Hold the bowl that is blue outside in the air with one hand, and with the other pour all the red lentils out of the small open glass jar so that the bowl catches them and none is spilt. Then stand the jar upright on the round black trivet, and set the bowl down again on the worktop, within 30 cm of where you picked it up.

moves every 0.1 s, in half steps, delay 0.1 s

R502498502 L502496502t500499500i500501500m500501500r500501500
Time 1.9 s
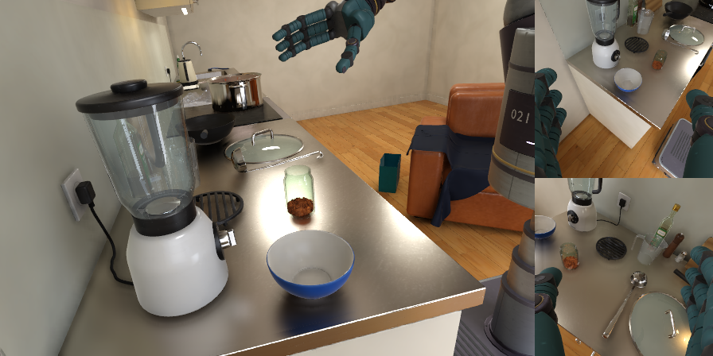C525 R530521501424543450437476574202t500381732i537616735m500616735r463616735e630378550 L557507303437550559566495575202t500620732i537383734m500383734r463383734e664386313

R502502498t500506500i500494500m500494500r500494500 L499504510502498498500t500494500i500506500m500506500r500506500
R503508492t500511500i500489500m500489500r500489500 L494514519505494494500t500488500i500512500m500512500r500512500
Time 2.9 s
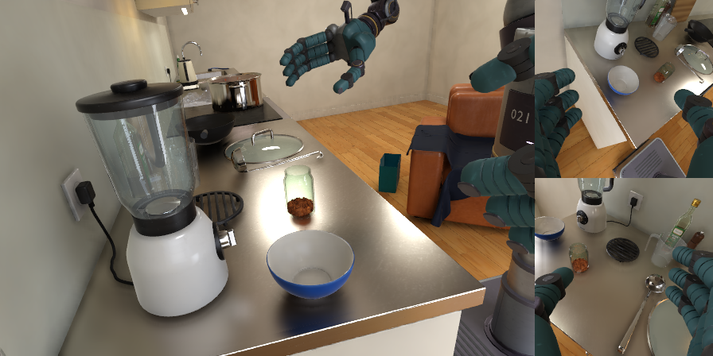C525 R529538486427539444434481573155t500403732i537586734m500586734r463586734e610396558 L548527320432555549533464587154t500597733i537415735m500415735r463415735e658387314

R506550450490496499500t500510499 L481542540517474478500t500491499i500512500m500512500r500512500
R506550450492496499500t500500501i500497500m500497500r500497500 L482542538515472478500t500490499i500512500m500512500r500512500
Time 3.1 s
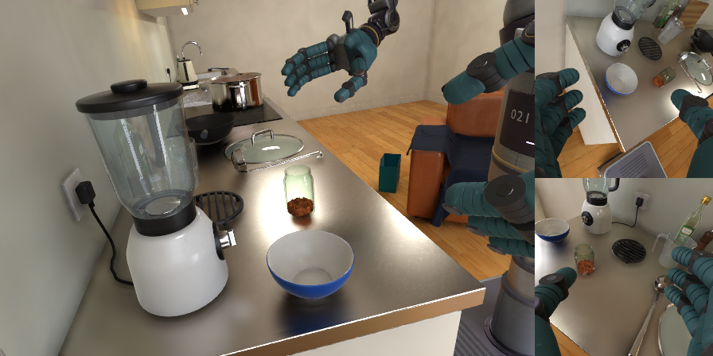C525 R530543481428537442433484573148t500409732i537585734m500585734r463585734e603403559 L546532324432557546522455587141t500591732i537422735m500422735r463422735e655388315

R504550450492494499500t500507502i500493501m500493501r500493501e444576512 L482540538515472478500t500490500i500512500m500512500r500512500
R504550448492494497500t500503500i500499500m500499500r500499500e449578508 L482540538516472480500t500489500i500512500m500512500r500512500
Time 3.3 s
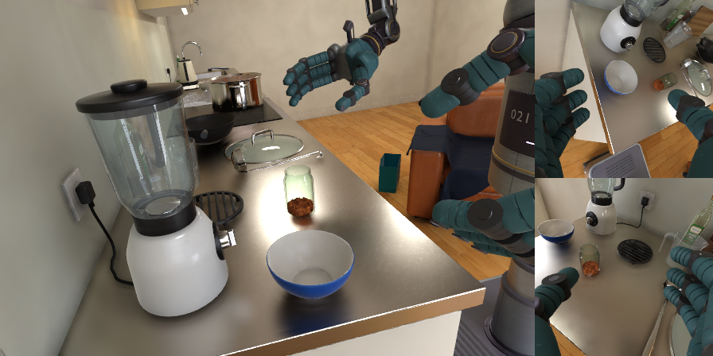C525 R530549475429536440432486572146t500409733i537583735m500583735r463583735e597411561 L543537328433560543508449586128t500586732i537430735m500430735r463430735e653388316

R502552450490496497500t500506500i500498500m500498500r500498500 L482540538516474480500t500489500i500512500m500512500r500512500
R500552450490496497500t500501499i500503500m500503500r500503500 L482542536516474480500t500488500i500512500m500512500r500512500
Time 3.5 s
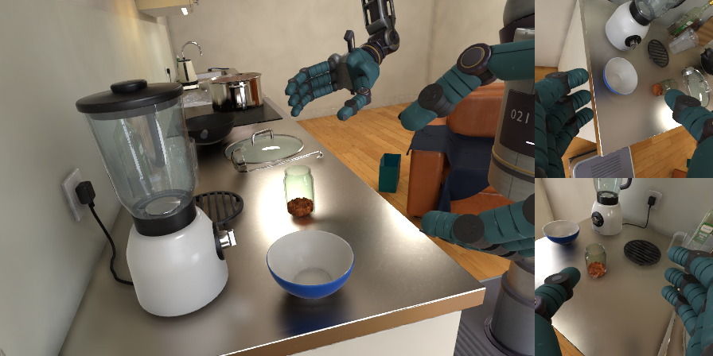C525 R530554470430534437431489571140t500413733i537582735m500582735r463582735e592420561 L541541332433563540496443582115t500580732i537437735m500437735r463437735e650389316

R498552451492494499500t500500499i500502500m500502500r500502500 L480542536517472478500t500489500i500512500m500512500r500512500
R496550451492494499500 L480542536517472478500t500489500i500512500m500512500r500512500
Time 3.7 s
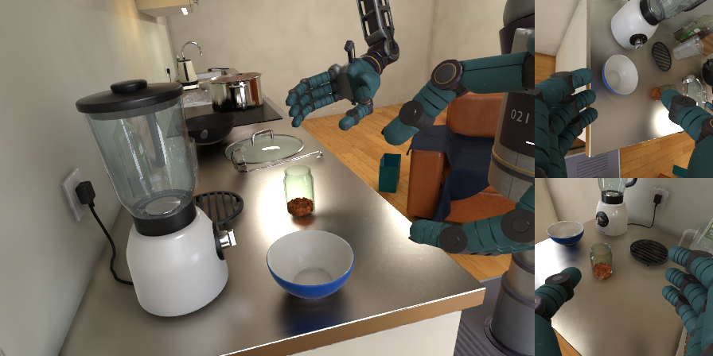C525 R529560465431532435429492570141t500414732i537583735m500583735r463583735e587428561 L539546335434565538483439577101t500573732i537444735m500444735r463444735e646391316

R496550451492496499500 L480542536514472480500t500488500i500512500m500512500r500512500
R496548451492496497500 L480544536514474480500t500488500i500512500m500512500r500512500
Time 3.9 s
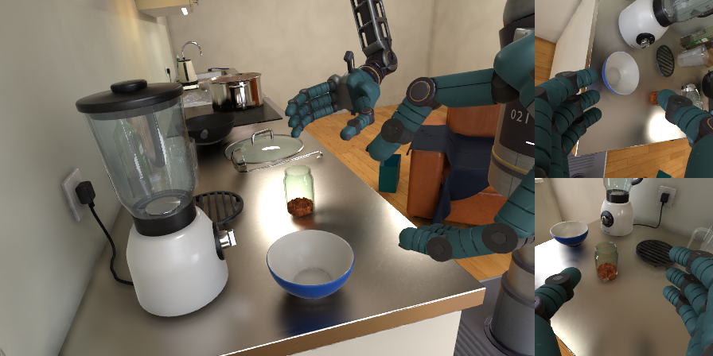C525 R528566459433530432428494569141t500414732i537583735m500583735r463583735e582437561 L536551339436568535471436571087t500567732i537451735m500451735r463451735e642393316

R495546455494496497500 L480548536516474480500t500488500i500511500m500511500r500511500
R493540459496498498500 L476550533517472478500t500488500i500506500m500506500r500506500
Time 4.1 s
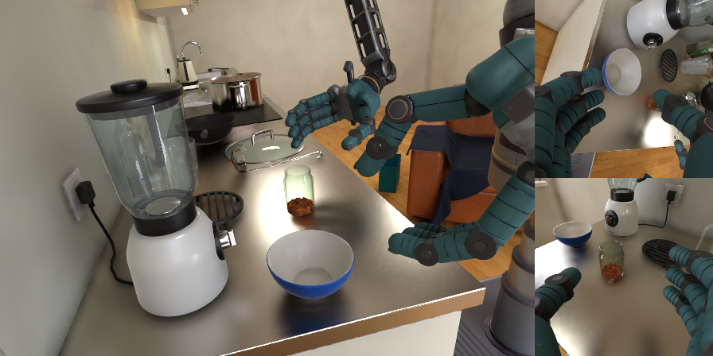C525 R528571454434528430427496568141t500414732i537583735m500583735r463583735e579444559 L534557343438571534460434563073t500560732i537458735m500458735r463458735e638395317

R492536463496498498500 L476552531516472480500t500488500i500504500m500504500r500504500
R492530465496498500500e481550490 L476550531514476482500t500488500
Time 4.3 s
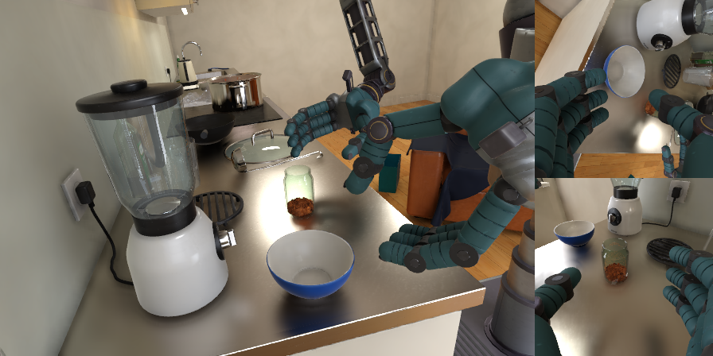C525 R526575450435527429426498568141t500414732i537583735m500583735r463583735e576450557 L531563346440573532448434554064t500553732i537461735m500461735r463461735e632399317

R491526471498498500500 L481548526512478483500t500488500
R491520475498498498500 L481544522510482487500t500497499i500502499m500502499r500502499
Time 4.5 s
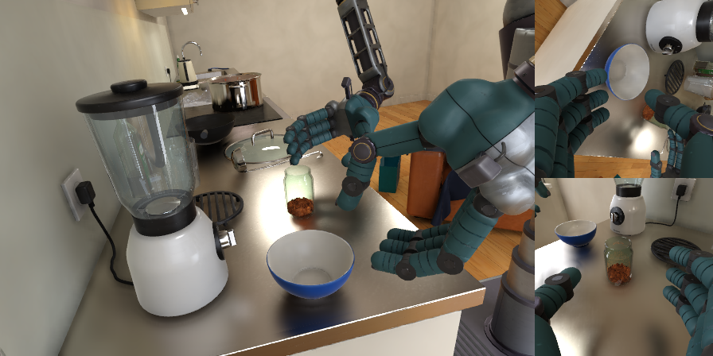C525 R525578446435526429426499567141t500414732i537583735m500583735r463583735e574455557 L529569349443576531440435546056t500546732i537462735m500462735r463462735e628403317

R490514481 L484538516507486491500t500493498i500505499m500505499r500505499
R490510483 L489532511507488493500t500496500i500499500m500499500r500499500
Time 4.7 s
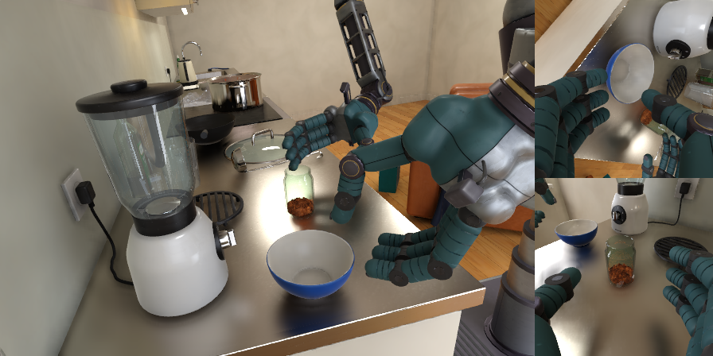C525 R524580444436526428425500566141t500414732i537583735m500583735r463583735e573457555 L527573351444577531435436541052t500544731i537464734m500464734r463464734e624406317

R495504489500500500500 L493518505505492494500t500495500i500501500m500501500r500501500
L498506502t500500501i500497501m500497501r500497501
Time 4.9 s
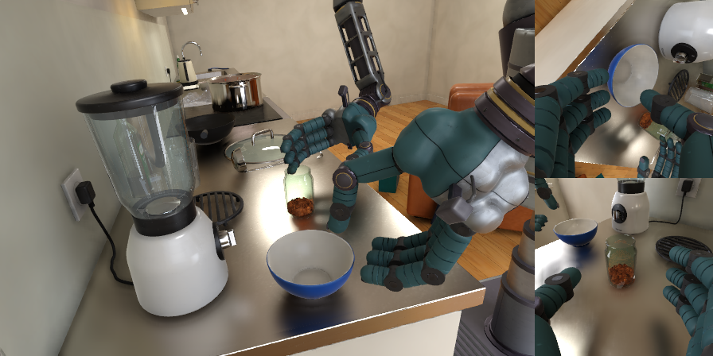C525 R523581443436526428425500566141t500414732i537583735m500583735r463583735e572459554 L526576352445578531432437537049t500541731i537464734m500464734r463464734e622408317

Lt500500501
R502496502 Li500499500m500499500r500499500
